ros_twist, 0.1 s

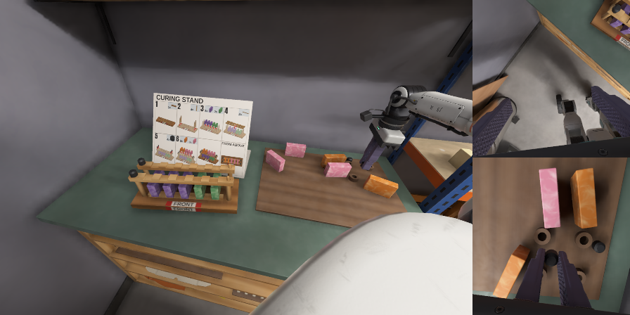R 261 -742 80, 1 -1 -100, 63 -78 1, 21. L 480 216 404, 0 0 -100, 0 -100 0, 128. Base. Head -36 40. Camera 139 -50 533, 62 -45 -64, -59 -81 0

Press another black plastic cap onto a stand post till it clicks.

right_twist: {linear: {x: 0.099, y: 0.179, z: 0.105}, angular: {x: 0.01, y: 0.02, z: 0.08}}
right_gripper: {position: 0.000}
left_twist: {linear: {x: 0.000, y: 0.000, z: 0.000}, angular: {x: 0.00, y: 0.00, z: 0.00}}
left_gripper: {position: 0.128}
cmd_vel: {linear: {x: 0.000, y: 0.000}, angular: {z: 0.00}}
head: {pan: 0.00, tilt: 0.00}
